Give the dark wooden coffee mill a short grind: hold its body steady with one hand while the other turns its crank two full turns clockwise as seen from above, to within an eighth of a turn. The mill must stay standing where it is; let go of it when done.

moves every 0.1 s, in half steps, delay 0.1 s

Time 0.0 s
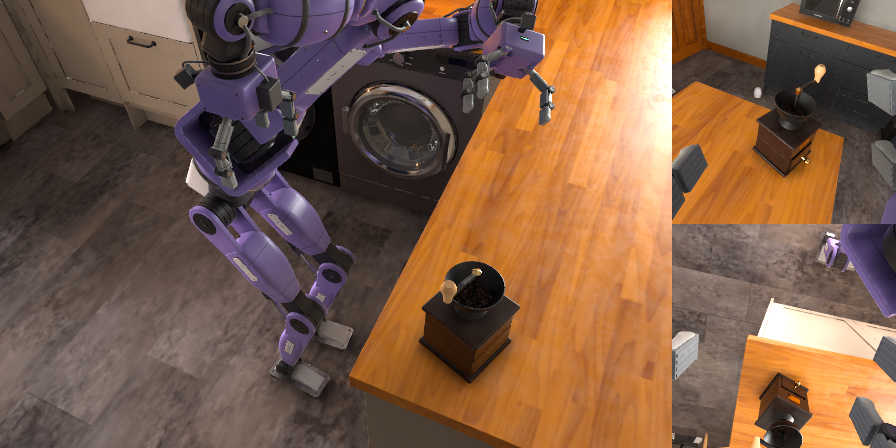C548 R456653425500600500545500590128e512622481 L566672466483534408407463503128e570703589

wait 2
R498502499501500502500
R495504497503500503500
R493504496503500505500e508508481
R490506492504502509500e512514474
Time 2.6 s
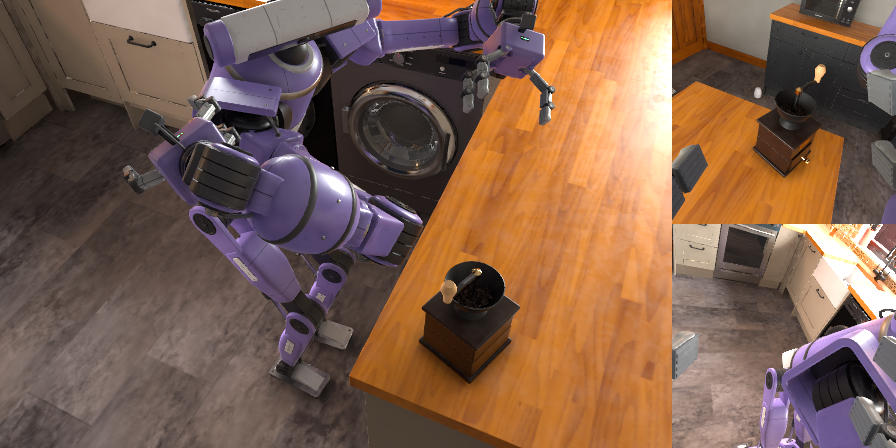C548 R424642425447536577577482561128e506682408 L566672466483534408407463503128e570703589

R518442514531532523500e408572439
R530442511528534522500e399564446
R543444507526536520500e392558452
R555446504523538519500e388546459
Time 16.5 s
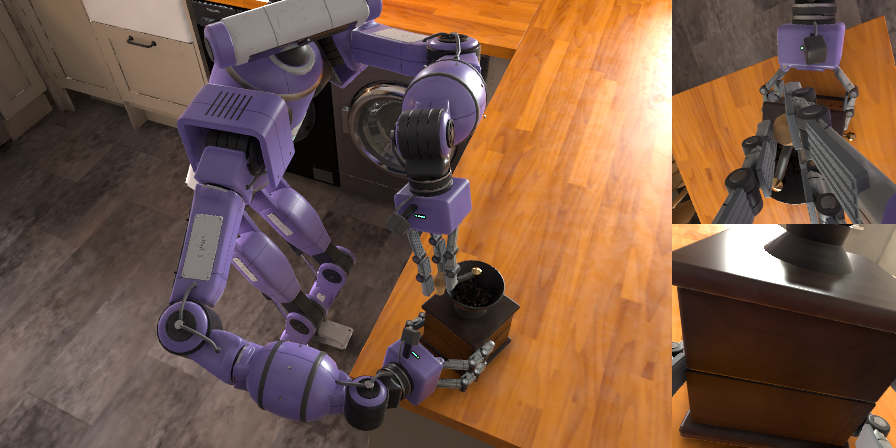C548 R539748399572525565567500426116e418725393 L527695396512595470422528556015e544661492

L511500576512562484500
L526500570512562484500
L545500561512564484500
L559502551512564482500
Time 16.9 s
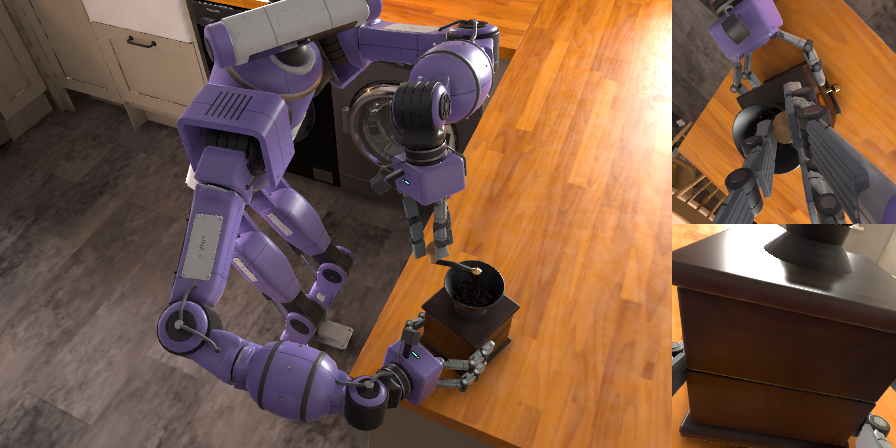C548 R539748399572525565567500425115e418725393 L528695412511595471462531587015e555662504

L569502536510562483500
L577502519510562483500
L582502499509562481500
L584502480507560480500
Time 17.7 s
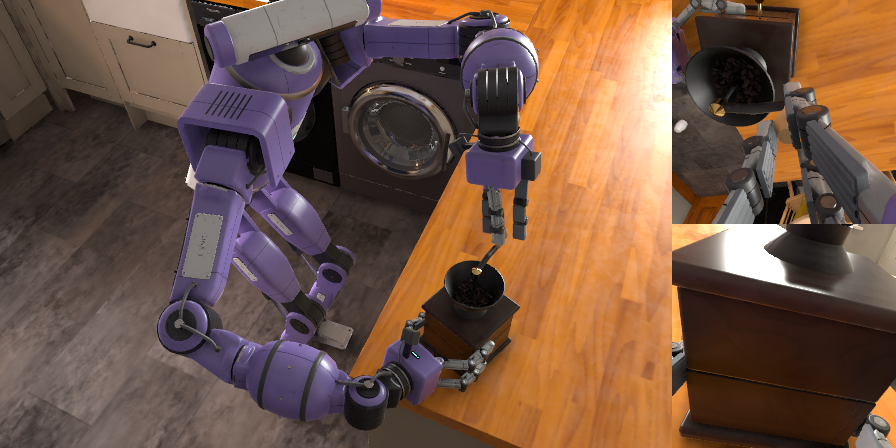C548 R539748399572525564566500425116e418725393 L557695415509596473560516579014e560663511

L516502419501556479500
L502502427499548482500
L493500442498532486500
L491500459496514493500
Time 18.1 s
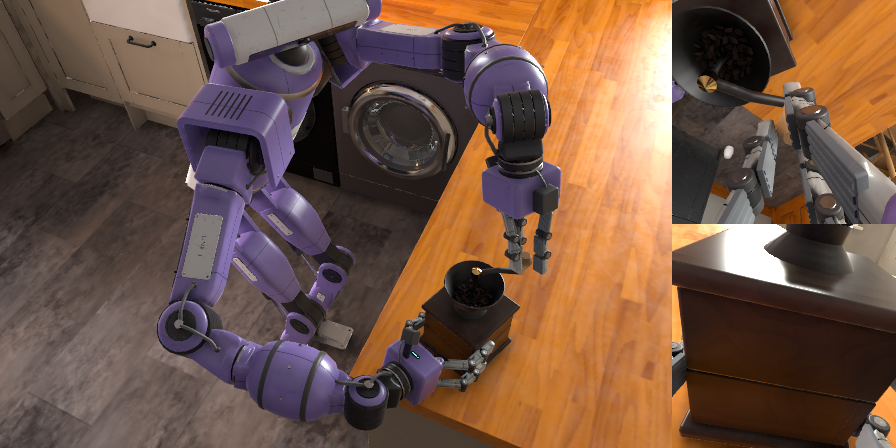C548 R539748399572525564566500425116e418725393 L561695400510595472589504546014e550661498

L495500474494484502500
L501500487491454513500
L504500493489428521500
L505500495487410528500
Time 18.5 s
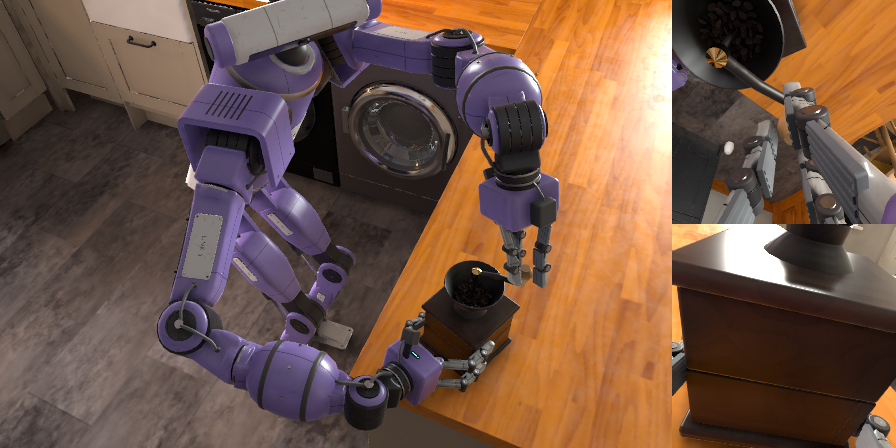C548 R539748399572525564566500425116e418725393 L559695395511595470584507554014e545661494

L503498497485402531500
L506500498486398533500
L508500500488396534500
L506500500488396534500
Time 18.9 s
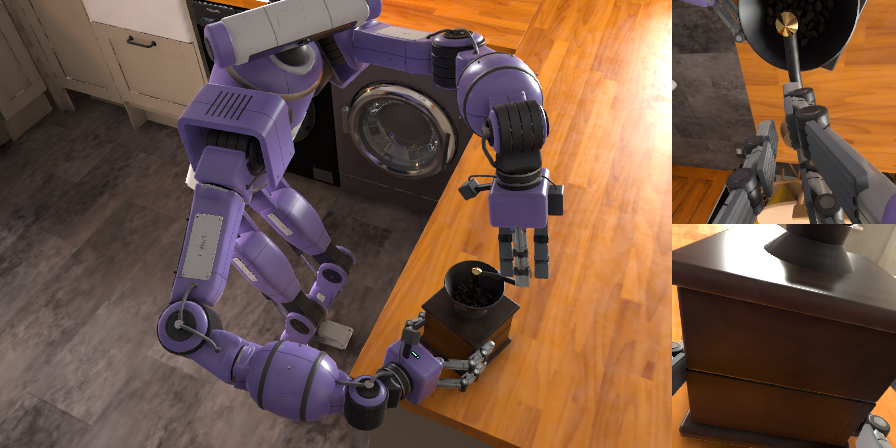C548 R539748399572525564567500425116e418725393 L560695394512594469523528593014e545661494

L504500501486396533500
L507502504486396533500
Re502502501 L507502504486396535500e507512502
L503504505488396534500
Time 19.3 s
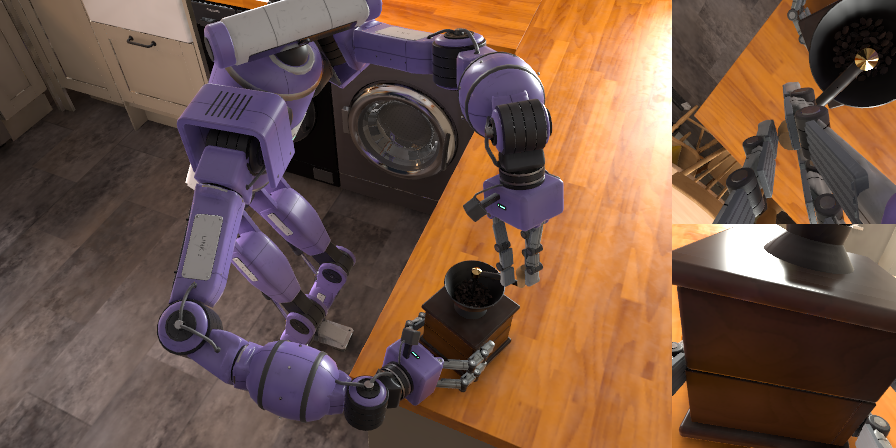C548 R539749399572525564567500425116e418725393 L561695395512594469442532575014e546661494

L502506506488398534500
L502502506488398532500
L499502504488400532500
L497504503487406530500
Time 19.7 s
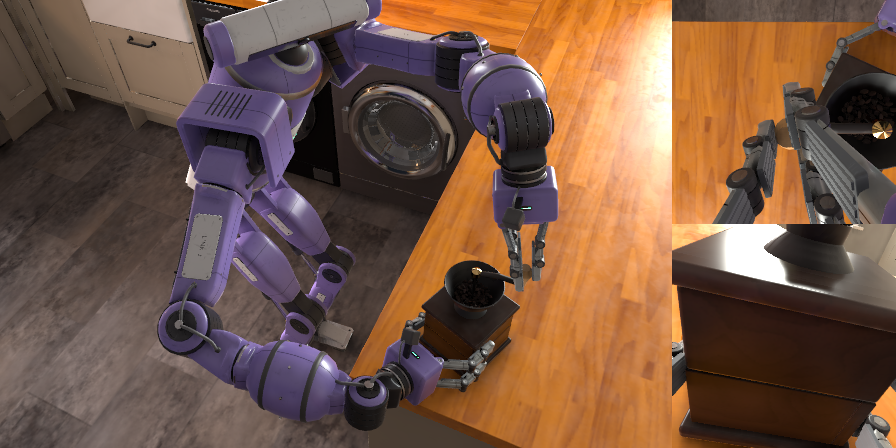C548 R539749399572525565567500425116e418725393 L562695396512595470401515507014e547663495

L494504502490422525500
L493502498493442520500
L488502487497468511500
L478502473499492504500
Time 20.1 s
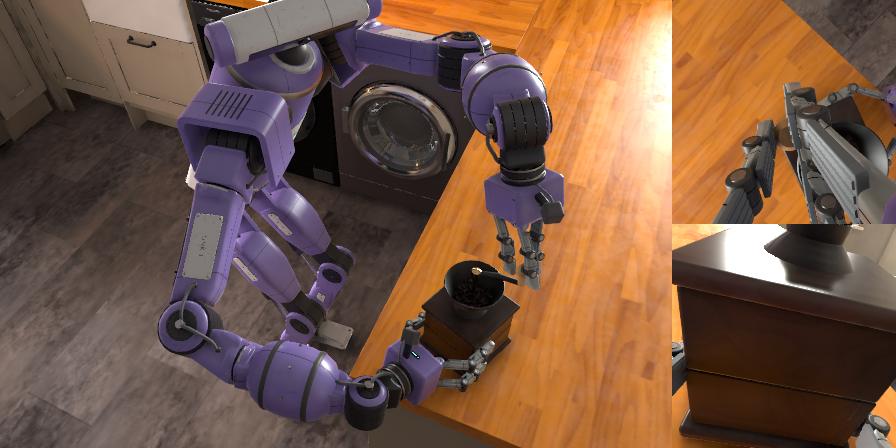C548 R539749399572525565567500425116e418725393 L562695397512594469414495448015e548664496

L462504458498504501500
L446504452499508498500
L429502459499510498500
L420500469500510500500
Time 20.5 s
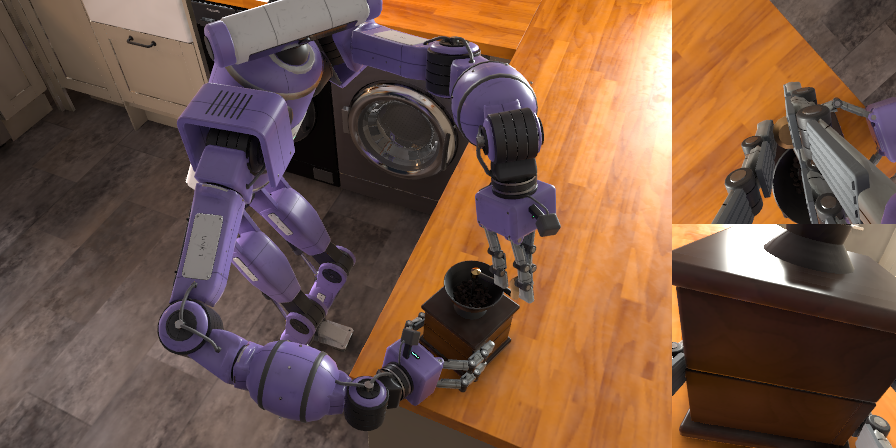C548 R539749399572525565567500425116e418725393 L557696390513594469416494446015e541663489

R498510501498498501500 L415500489502510499500
L415502506501510498500
R498508501 L425502522501508498500
R498506501 L438502533504508501500
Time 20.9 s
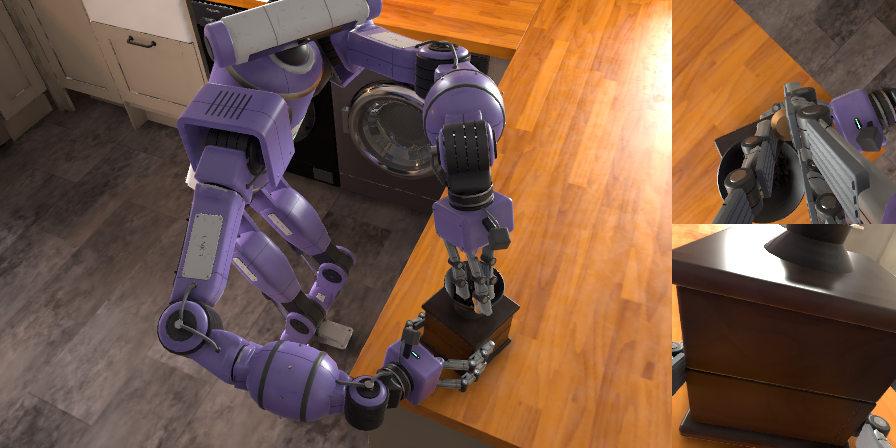C548 R539749399572525565567500425116e418725393 L540696387513594469413496451016e537662487

R500504500 L457502534
L472504528502504501500e517512510
R500504500 L486504518
hold
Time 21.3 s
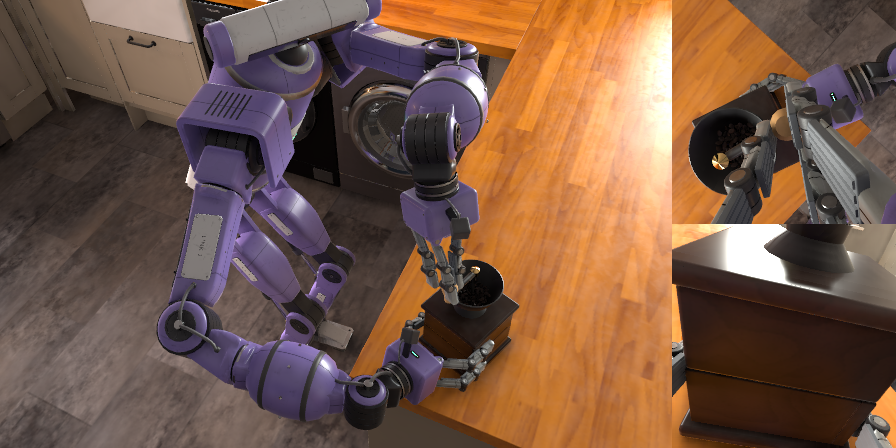C548 R539748399572525564567499426115e418725393 L529695393512594469411497454016e542663490

hold
hold
hold
L500500500500500500500
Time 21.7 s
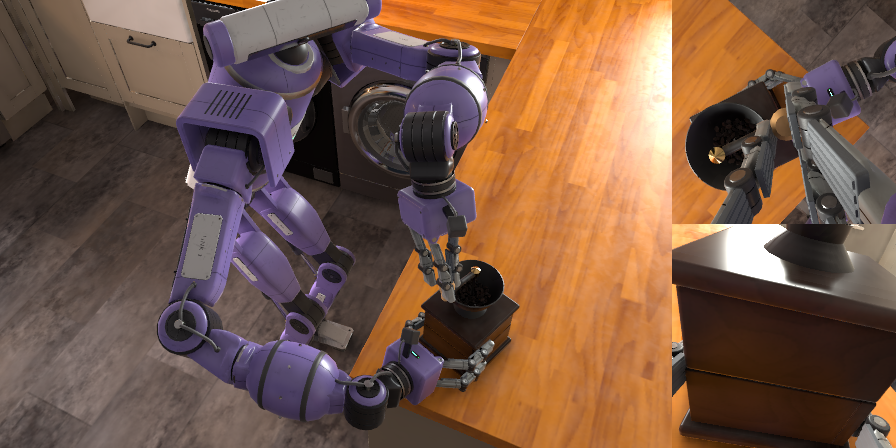C548 R539748399572525564567499426115e418725393 L529695393512594469411496454016e542664490

hold
hold
hold
hold
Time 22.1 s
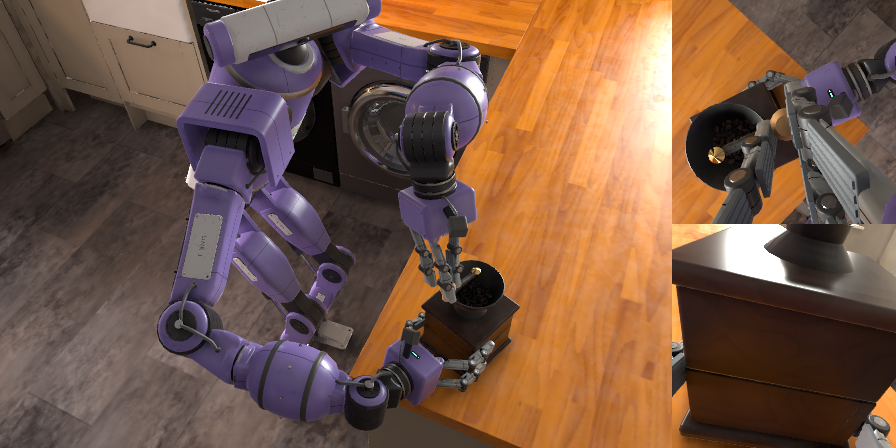C548 R539749399572525565567500426115e418725393 L529696393512594469411496454016e542664490

L500500500500500500500
hold
hold
hold
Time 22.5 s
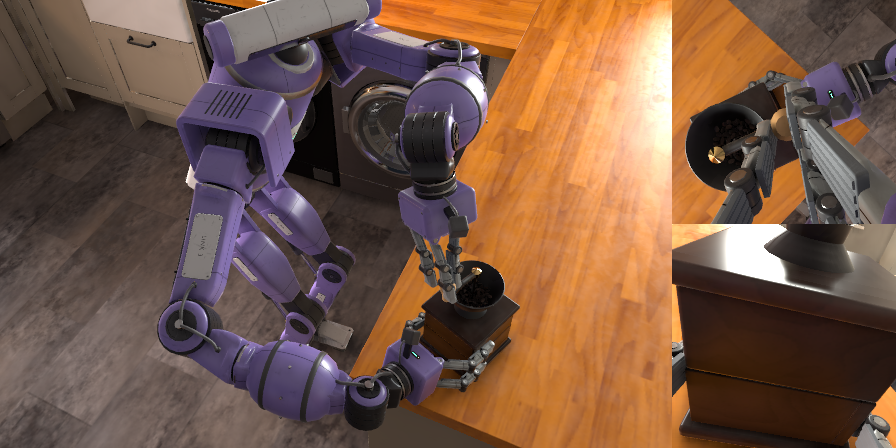C548 R539749399572525565567500425115e418724393 L529696393512594469412496453015e542664490

R498500501498498501512 L499500502500502500540
L499500502500500500540
L499500502500500500540
L499498502502502499540
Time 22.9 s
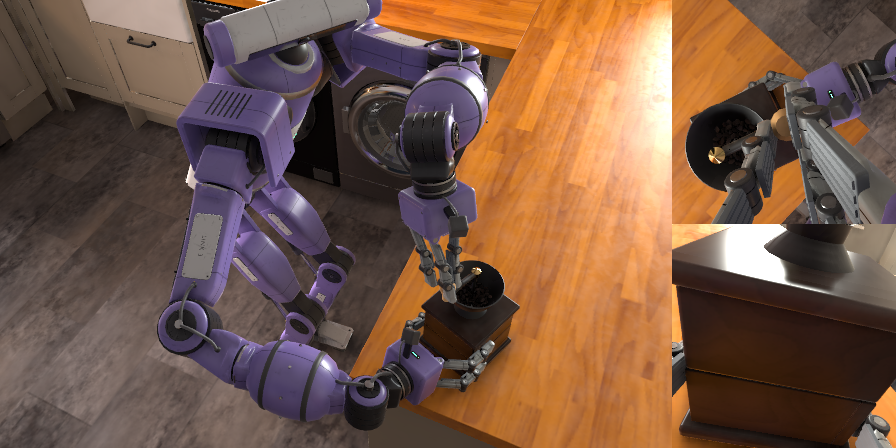C548 R539749399572525565567500426116e418724393 L529696393512594469412496453015e542664490

R500498500 L499488502504504501536
R499498498 L499476504
R486498487 L499462504
R471498475 L499450504
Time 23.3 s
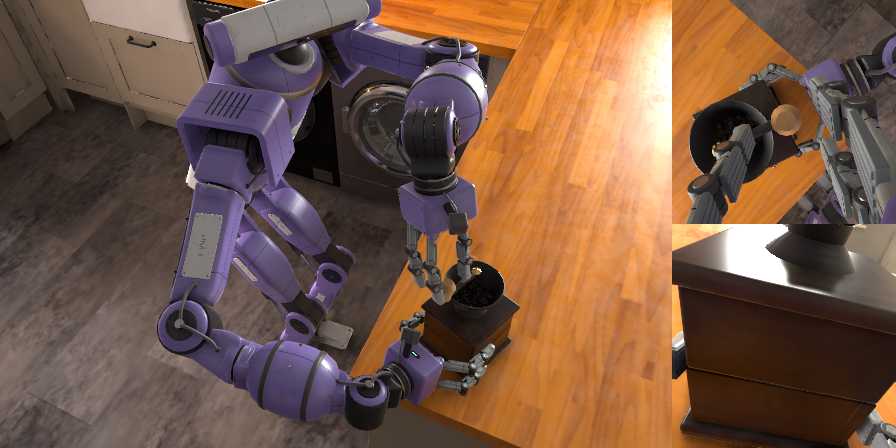C548 R539748399572526565567500426128e418724393 L529693394511595470411497455056e541662490

R454496458 L497444505
R443490447 L496444507
R438482444 L497444511
R438474446 L495446514
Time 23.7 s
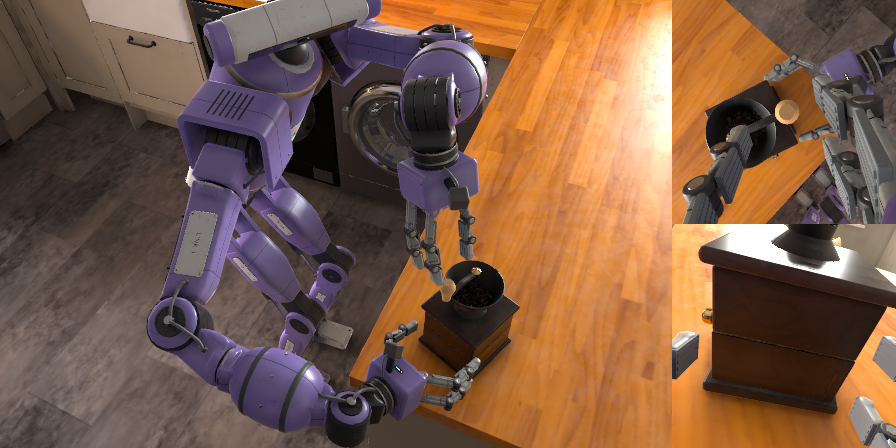C548 R530747390572526565567499426128e413721393 L529681395511595470411496455060e538655490

R443462449 L495454514
R451454455 L495462512
R467454467 L498474509
R481462482 L500482506
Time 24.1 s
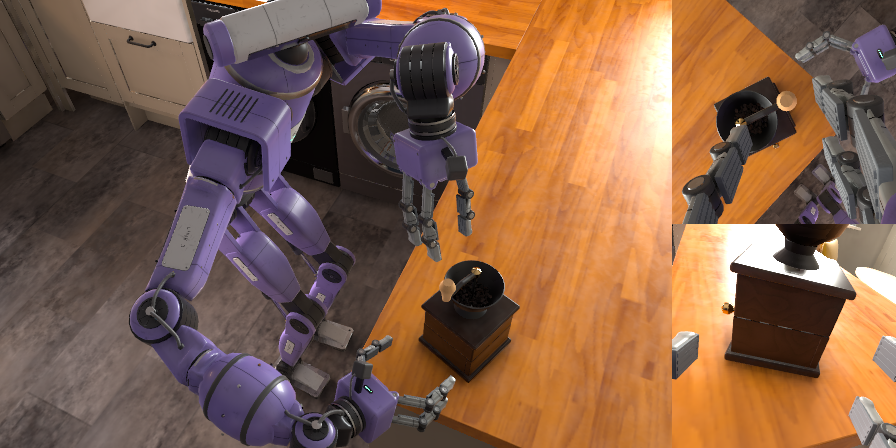C548 R517739379572526565567499426128e408715392 L527671398511595470411496455060e536649491

R494478491 L501490504
hold
R500500500
L499502498
